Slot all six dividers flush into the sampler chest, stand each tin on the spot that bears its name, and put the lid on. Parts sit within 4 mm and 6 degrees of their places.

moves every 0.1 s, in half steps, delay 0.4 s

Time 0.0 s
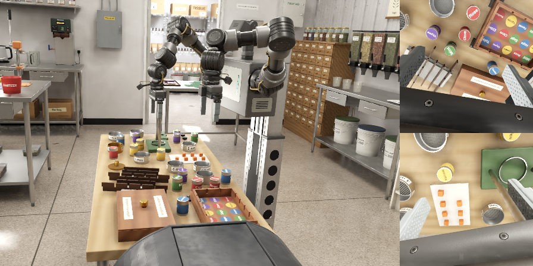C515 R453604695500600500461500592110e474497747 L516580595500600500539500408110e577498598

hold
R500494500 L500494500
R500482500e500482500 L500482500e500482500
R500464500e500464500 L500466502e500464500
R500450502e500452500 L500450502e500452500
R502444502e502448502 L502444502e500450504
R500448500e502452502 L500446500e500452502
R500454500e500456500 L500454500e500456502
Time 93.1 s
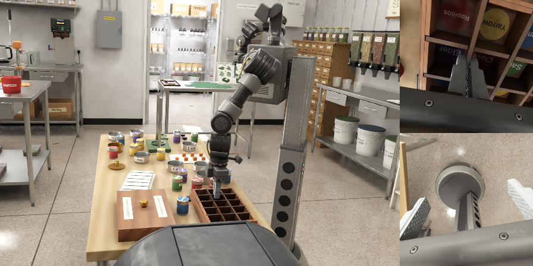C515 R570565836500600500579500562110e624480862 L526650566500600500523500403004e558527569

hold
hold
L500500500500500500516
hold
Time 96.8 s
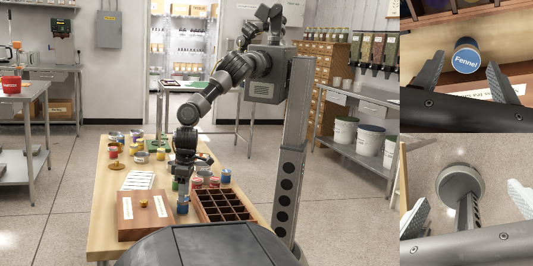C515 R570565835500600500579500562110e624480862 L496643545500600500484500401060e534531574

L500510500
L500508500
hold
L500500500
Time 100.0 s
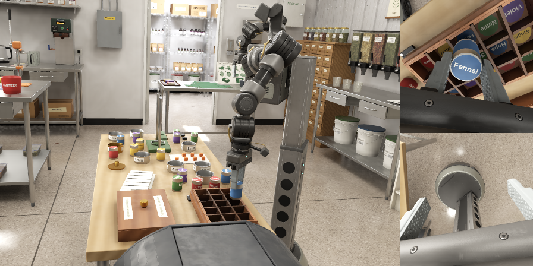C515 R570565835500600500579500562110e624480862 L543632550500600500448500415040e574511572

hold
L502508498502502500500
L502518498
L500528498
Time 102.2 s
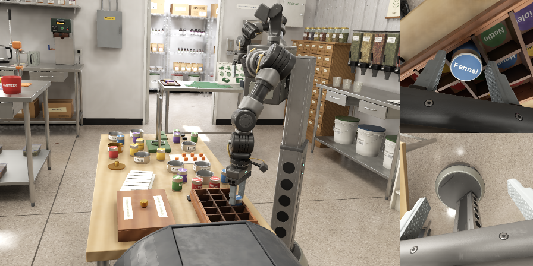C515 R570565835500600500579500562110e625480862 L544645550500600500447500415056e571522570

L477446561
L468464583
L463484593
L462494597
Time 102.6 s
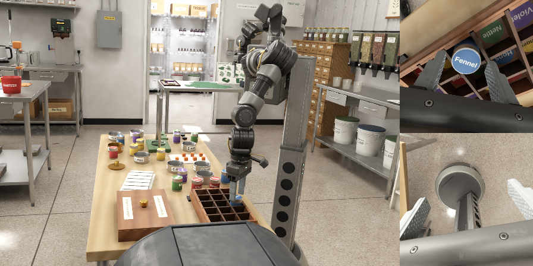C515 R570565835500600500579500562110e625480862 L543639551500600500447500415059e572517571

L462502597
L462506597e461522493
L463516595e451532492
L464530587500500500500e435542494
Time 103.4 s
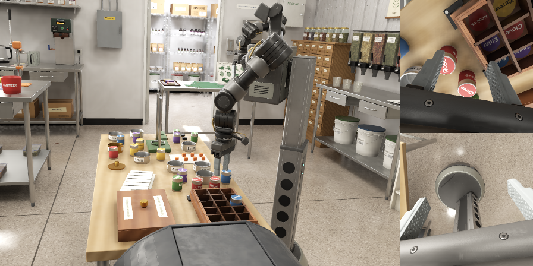C515 R570565835500600500579500562110e624480862 L530632586500600500447500415060e565514571

L502502500
hold
L500500500
hold
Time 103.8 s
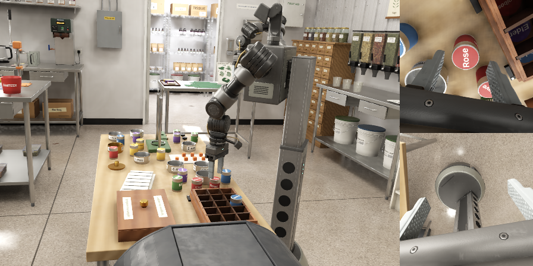C515 R570565835500600500579500562110e624480862 L526641596500600500447500415060e554521570

L500504500
L500508500
L500510500
L500510500
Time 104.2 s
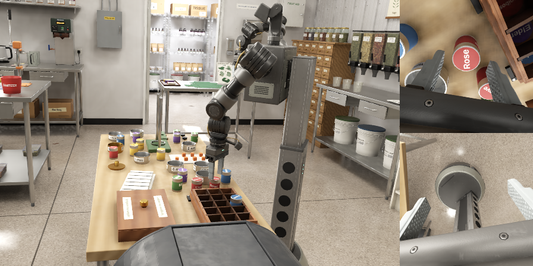C515 R570565836500600500579500562110e624480862 L526641596500600500447500415060e554522570

L500512500
L500512500
L500512500
L500510502
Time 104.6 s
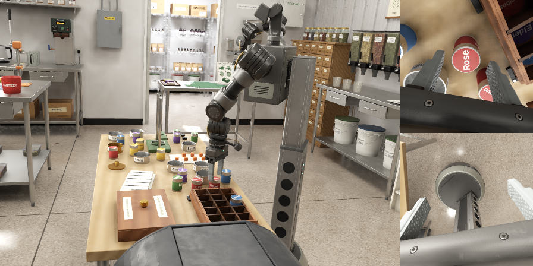C515 R570565835500600500579500562110e624480862 L526642596500600500447500415060e553522570

L500510502
L500510500
hold
hold
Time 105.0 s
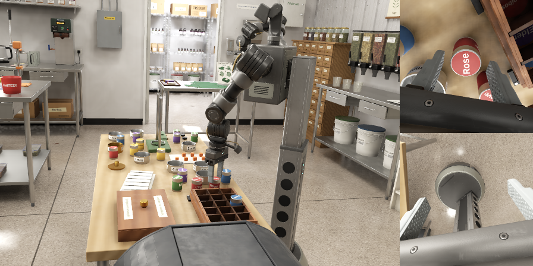C515 R570565835500600500579500562110e624480862 L526645596500600500447500415060e551524570

L502500500
L502500500500500500475
hold
hold
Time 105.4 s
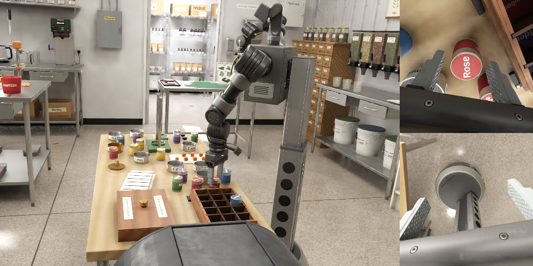C515 R570565835500600500579500562110e624480862 L526647596500600500447500415060e549525571

hold
hold
hold
L500500500500500500492
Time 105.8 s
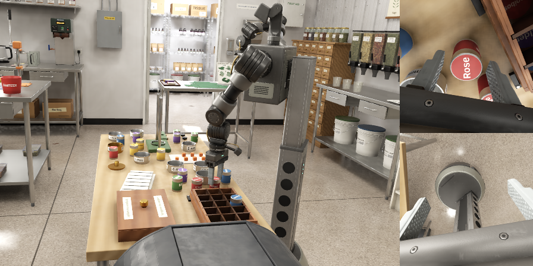C515 R570565835500600500579500562110e624480862 L526647596500600500447500415053e550525571

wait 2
L500480500
L500456500
L500430498
L499414494e561456501
L500418466
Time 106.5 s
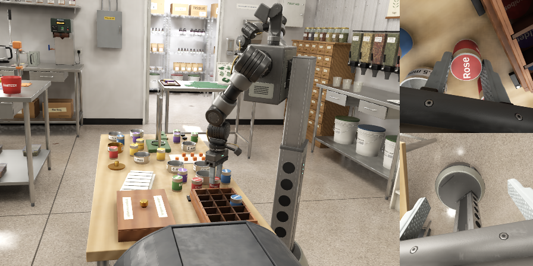C515 R570565835500600500579500562110e624480862 L526646596500600500447500415041e550525571

L496436434
L493458408
L491478398
L493492392e514494502
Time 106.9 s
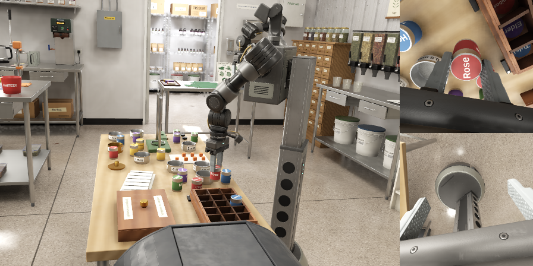C515 R570565835500600500579500562110e624480862 L526632595500600500447500415041e558517570

L493498392e504504500
L493500394
L493500396
L493502396
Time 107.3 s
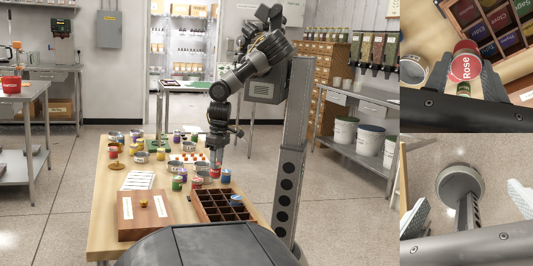C515 R570565835500600500579500562110e624480862 L525624576500600500447500415041e567510572

L493508396
L492518400
L493528410
L494534438
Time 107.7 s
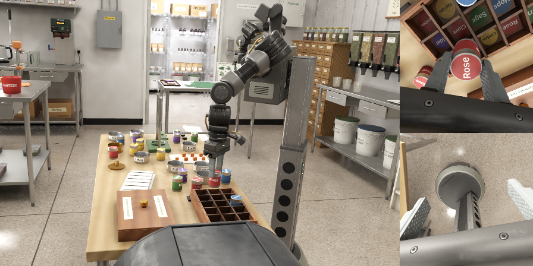C515 R570565835500600500579500562110e625480862 L523624554500600501447501415041e566511571

L498536466
L499524488
hold
hold
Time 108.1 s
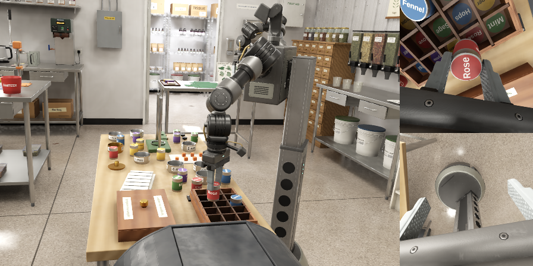C515 R570565835500600500579500562110e625480862 L522629533500600501447501415041e555519570

hold
hold
L500508500
L502518500
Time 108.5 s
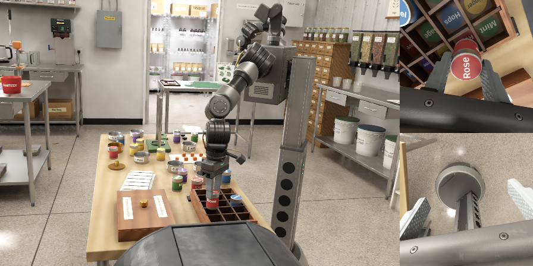C515 R570565835500600500579500562110e625480862 L521632532500600500447500415041e553522570

L500530500
L500536500
L500538500
L500538500
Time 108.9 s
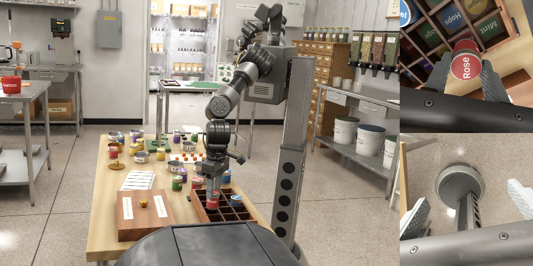C515 R570565835500600500579500562110e625480862 L522634532500600500447500415041e553523570

L500530500
L500522502
L500510500
hold
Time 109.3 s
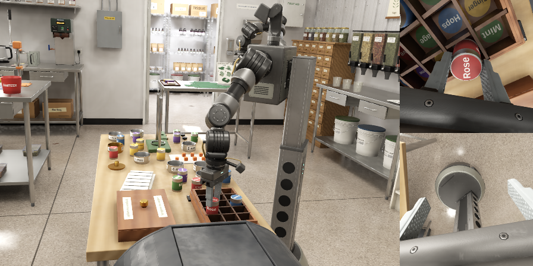C515 R570565835500600500579500562110e625480862 L522641532500600500447500415041e550526570

hold
hold
L500500500500500500515
hold
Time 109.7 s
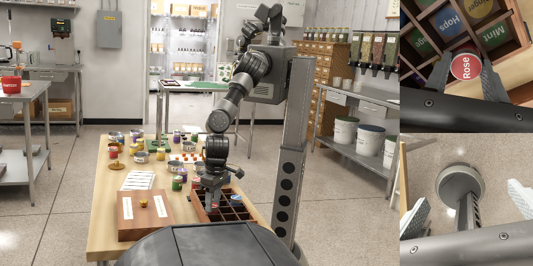C515 R570565835500600500579500562110e625480862 L521645532500600500447500415041e548530570

hold
hold
L502490500
L502470500
L498452514500500500504
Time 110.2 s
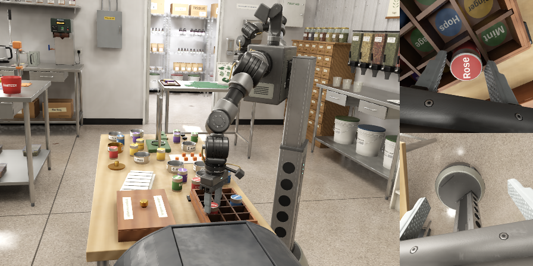C515 R570565835500600500579500562110e625480862 L521645532500600500447500415056e548530570

L491440537
L486446564e540458499
L480464585
L474482602
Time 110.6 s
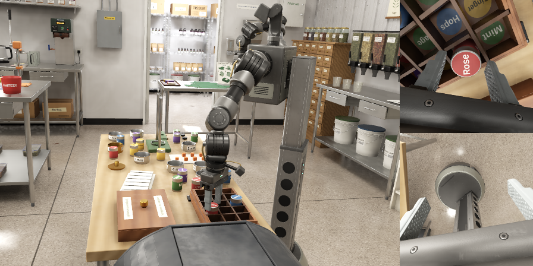C515 R570565835500600500579500562110e625480862 L522641532500600500447500415059e549528570

L475494604
L474500602
L475500604
L477502604
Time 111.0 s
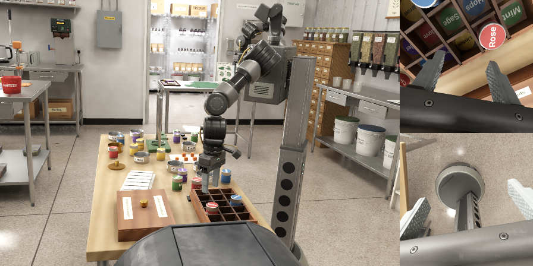C515 R570565836500600500579500562110e624480862 L518632546500600500447499415060e557519570

L475506604
L478516597
L477530590e456532501
L484540568
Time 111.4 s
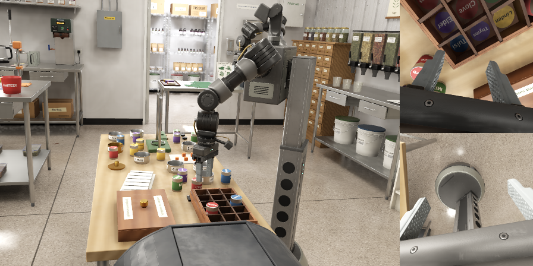C515 R570565835500600500579500562110e624480862 L512631571500600500447499415060e557518570

L489542542
L498532518
L501516506
hold
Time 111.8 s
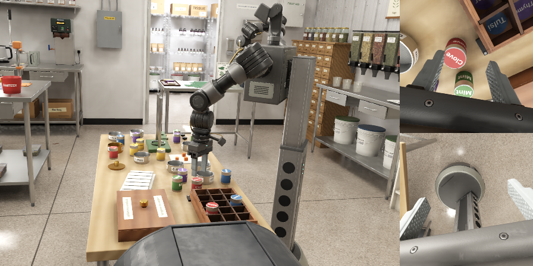C515 R570565836500600500579500562110e624480862 L508635587500600500447500415060e551522571

hold
hold
hold
L500504500
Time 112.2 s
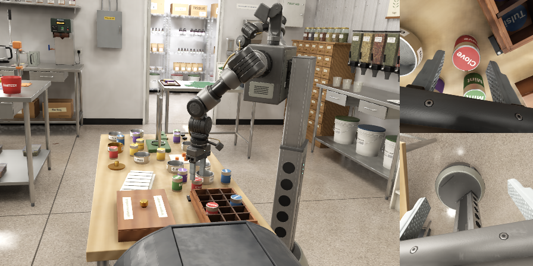C515 R570565835500600500579500562110e624480862 L508641591500600500447500415060e544526571

L500508500
L500510500
L500510500
L500510500
L500512500
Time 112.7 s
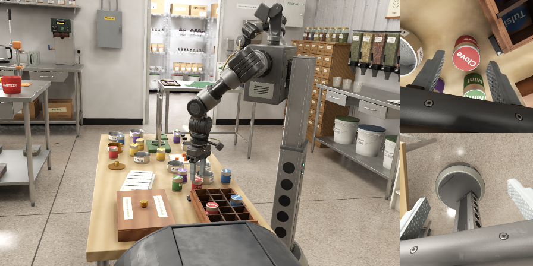C515 R570565835500600500579500562110e624480862 L508642591500600500447500415060e544526571

L500512500
L500510500
L500510500
L500510500
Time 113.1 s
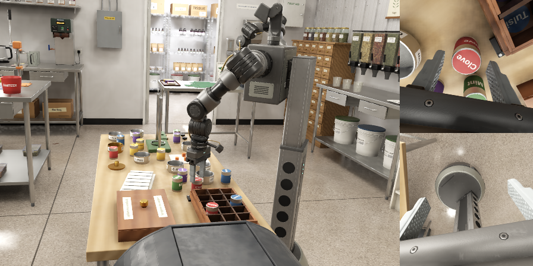C515 R570565835500600500579500562110e624480862 L508643591500600500447500415060e543527572

hold
hold
hold
L502500500500500500475
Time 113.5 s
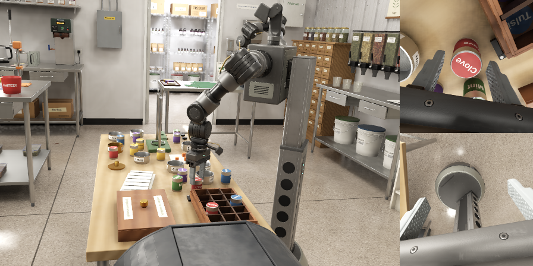C515 R570565835500600500579500562110e624480862 L508646591500600500447500415060e541527572

hold
L500500500
hold
hold
L500500500
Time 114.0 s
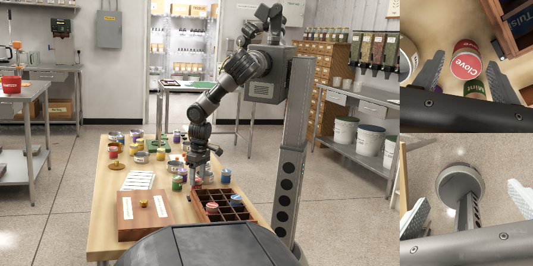C515 R570565835500600500579500562110e624480862 L508647591500600500447500415059e541528572

L500500500500500500492
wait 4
L500478500
L500452500
L502422498
L509408491e562466492
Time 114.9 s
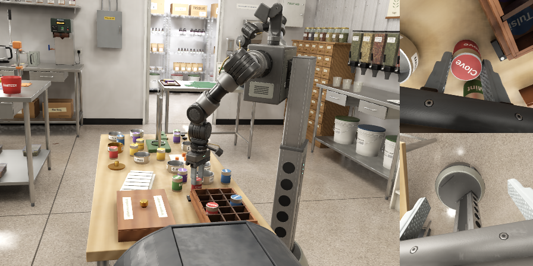C515 R570565835500600500579500562110e624480862 L508647591500600500447500415041e541528572

L526414465e574462495
L542436434e580460498
L556464414e581466500
L559486408
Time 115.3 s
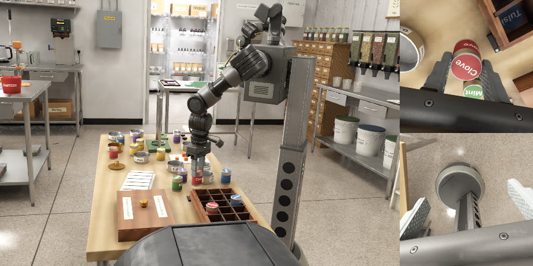C515 R570565835500600500579500562110e624480862 L508635591500600500447500415041e546524571

L559502408
L556510412
L542516434
L529522458
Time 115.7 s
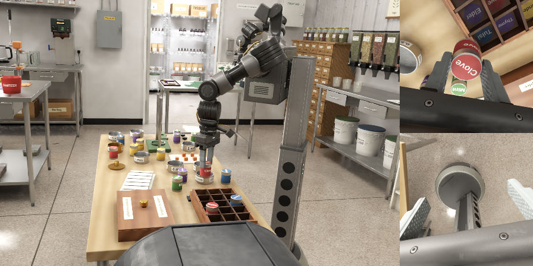C515 R570565836500600500579500562110e624480862 L517624577500600500447500415041e562516570

L514516480
hold
hold
hold
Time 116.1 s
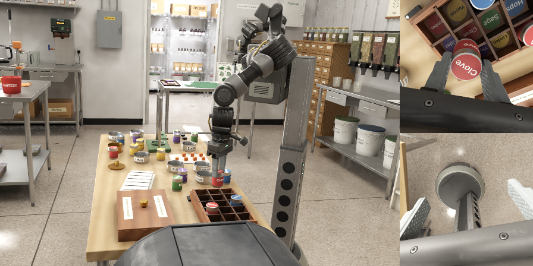C515 R570565835500600500579500562110e624480862 L528627560500600500447500415041e571514571

hold
hold
L500512500
L500526500
